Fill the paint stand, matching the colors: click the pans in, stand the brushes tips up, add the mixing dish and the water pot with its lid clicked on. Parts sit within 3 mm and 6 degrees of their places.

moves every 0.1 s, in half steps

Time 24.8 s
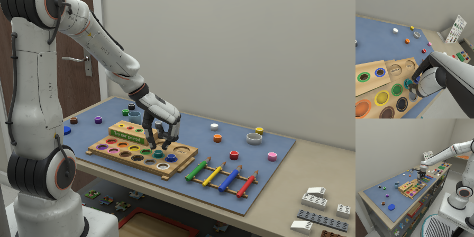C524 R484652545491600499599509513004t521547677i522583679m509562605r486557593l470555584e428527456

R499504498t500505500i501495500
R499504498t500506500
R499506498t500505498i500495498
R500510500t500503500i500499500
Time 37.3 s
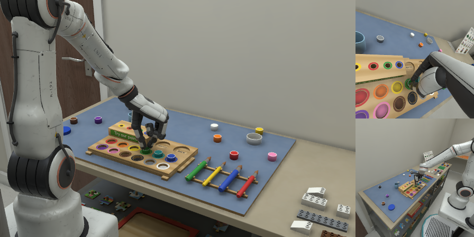C524 R474654552492600498594508533000t520552676i523576677m509562599r486558588l470557579e427527458

hold
R501506498t502504499i500499500
R508484500t501496500i499509501m500500503r500499502l500500502
R526470509t501486500i498519501r499500503
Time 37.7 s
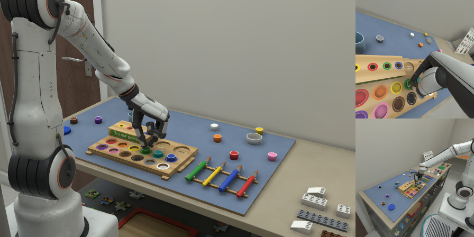C524 R475652552492600497594509533000t521551676i523580678m509562600r486558588l470556580e427527457

R545462518t500482501i498521501m500500503r499501504l500499502
R566468527500498500500t500487500m500500503r500500503l500500502
R583472536501498498500m500500503r500500503l500500502
R593478540501496498500m500500503r500499502l500500503
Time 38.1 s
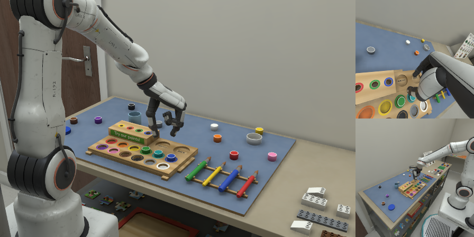C524 R491646559492600497594509534023t521535676i522598678m509562604r486558593l469556582e430528461

R592484538501496498500r500499502
R592486538503496495500
R593488540505496494500l501500501
R593490540503496495500
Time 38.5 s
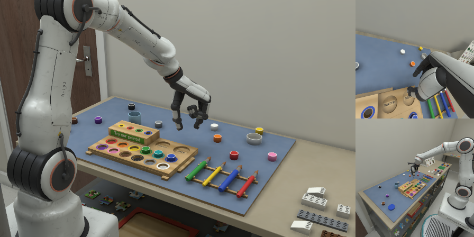C524 R511643568493600497592507538024t521535676i522598678m509562605r486557594l470556585e438531471

R593494540503496495500
R595496541505496494500
R592498538505496494500
R593498540505496494500
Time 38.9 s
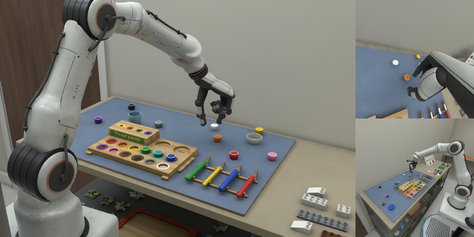C524 R532643577495600498591505541024t521535676i522598678m509562605r486557594l470556585e449538481

R593500540503496495500
R592502538503496495500
R593504540505496494500
R591506540505496494500
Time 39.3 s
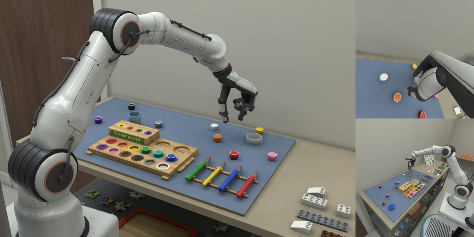C524 R553644586497600499590503544024t521535676i522598678m509562605r486557594l470556585e461549490

R591510540505496494500
R590516538
R588522537503498495500
R570524532
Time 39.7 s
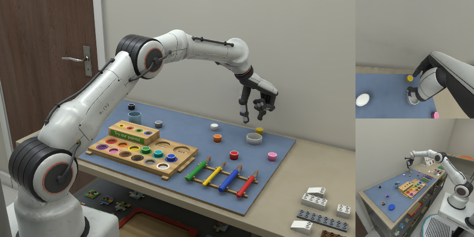C524 R572648594499600499589502546024t521535676i522598678m509562605r486557594l470556585e474566499

R548524523
R529520513
R512516507
R503508503
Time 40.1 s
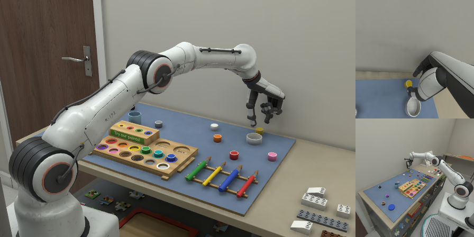C524 R578652597499600500589501546024t521535676i522598678m509562605r486557594l470556585e480577503

R499504502
R498502501
hold
hold
hold
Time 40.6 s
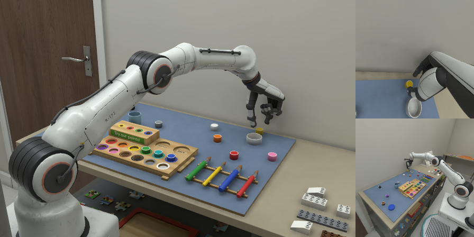C524 R578653597500600500589500546024t521535676i522598678m509562605r486557594l470556585e480578503

hold
hold
R496498499
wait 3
R499504496
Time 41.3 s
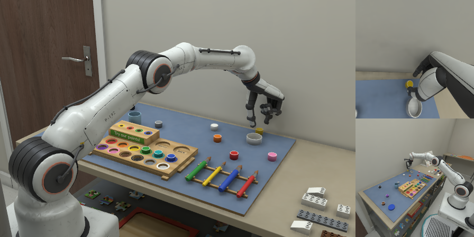C524 R578653597500600500589500546024t521535676i522598678m509562605r486557594l470556585e479577503

R498510494
R496518495
R497520497
R497520497
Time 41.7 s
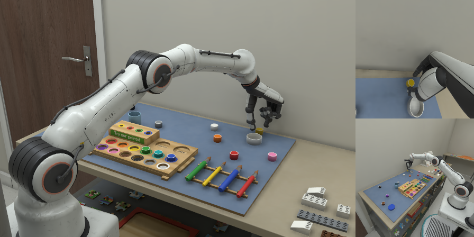C524 R578657596500600500589500546024t521535676i522598678m509562605r486557594l470556585e480577503

R497516497t500502500i500496499
R499508498t500504500i500493499
R499504498t500504500i500494500
Rt500504500
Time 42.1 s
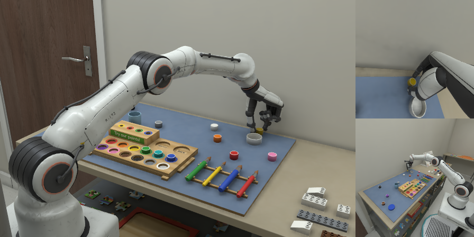C524 R578660596500600500589500546018t521538676i522593678m509562605r486557594l470556585e480578503

R498498499t500503500i500496500
Rt500503500i500495500
Rt500504500i500495500
Rt500499500i500499500
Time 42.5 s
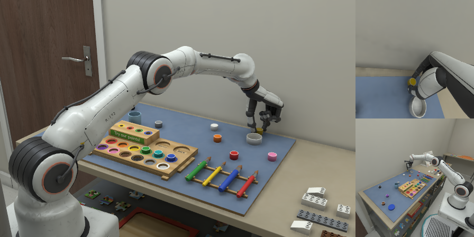C524 R578660596500600500589500546013t521541677i522589679m509562605r486557594l470556585e480578503

Rt500504499i500495498m500500499r500500499l500500499
Rt501510498i502490497m500500496r500500496l500500496
R497492497t501514496i502487496m500500495l501500496
R493484496m500500495r500500496l501501496
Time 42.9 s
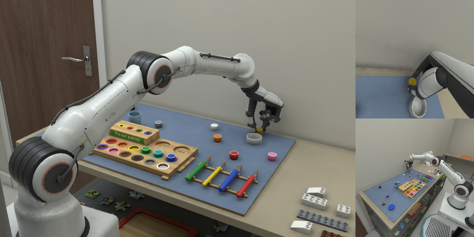C524 R578660596500600500589500546012t521542676i522587678m509562601r486557591l470556581e480577503

R479472493t501514496i501487496m500500495r500500496l501501496
R463462488t501513497m500500496r500500496
R438452479500502500500m500500496r500501496l501501497
R416452470500506500500m500500496r500501496l500501497
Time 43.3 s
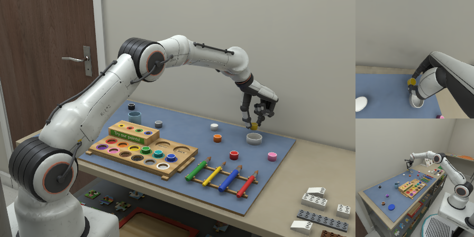C524 R570652594500600501589500545011t521542676i522587678m509562596r486557586l470557577e474566499

R405454467498510501500
R400460464498514501500m500500496r499501496l500501497
R400466464498514501500
R400470464497516503500m500501497r500501497l500501498
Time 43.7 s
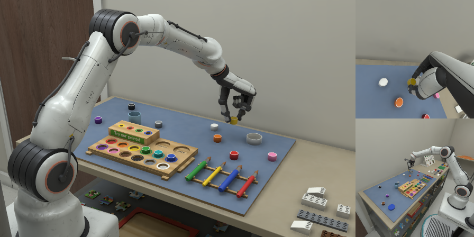C524 R549644586501600502593498537012t521542676i522587678m510562591r486558581l469559574e459548491

R398472465497516503500m500502498r500502498
R398476465497516503500
R396478464497518503500
R396480464497520503500r499502499
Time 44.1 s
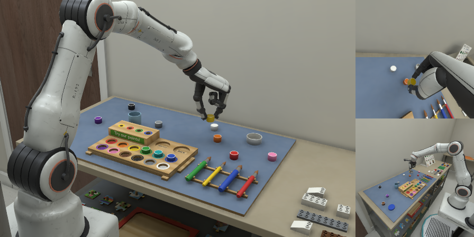C524 R526639579501600502597499525012t521542676i522587678m510564589r486560580l469559573e446537482

R398484465497518503500
R398486463497518503500
R398490463496518501500
R396494464497518503500
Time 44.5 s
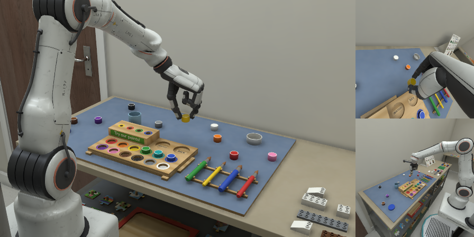C524 R504636571501600502599498511012t521542676i522587678m510564589r485561579l469559573e435532473

R396500466497516503500
R396504464497516503500
R396512464497516503500
R400520464497514503500
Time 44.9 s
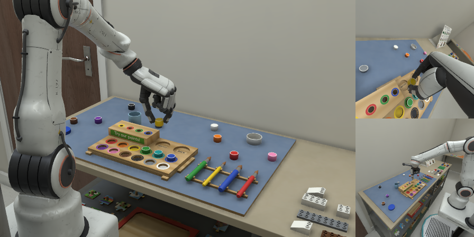C524 R481637564501600501600499498012t521542676i522587678m510564589r485561579l469559573e428529467

R408534469497510503500
R421546473499508502500
R446550480
R467548487
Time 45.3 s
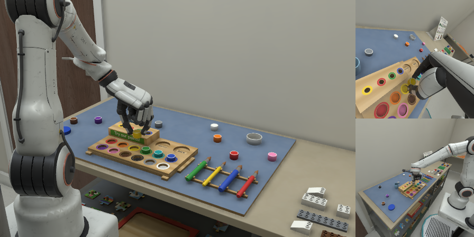C524 R464646558502600501600498492012t521542676i522587678m510564589r485561579l469559573e425529467

R484538494
R496524499499500502500
R499512498
R501506498
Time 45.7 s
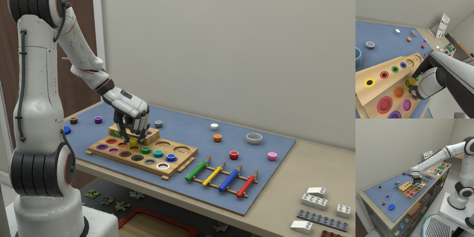C524 R462652557501600500600499492012t521542676i522587678m510564589r485561579l469559573e425530470

hold
hold
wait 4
R503498497
hold
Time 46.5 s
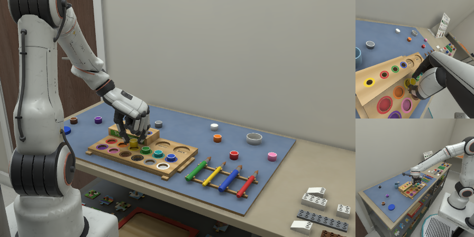C524 R462653557500600500600500492012t521542676i522587678m510564589r485561579l469559573e425530470

hold
R500500500
hold
R500502500
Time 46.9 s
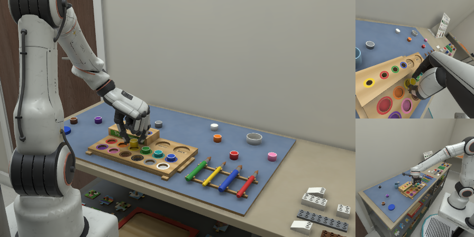C524 R462653557500600500600500492012t521542676i522587678m510564589r485561579l469559573e425530470

R500506500
R500508500
R500508500
R499506498
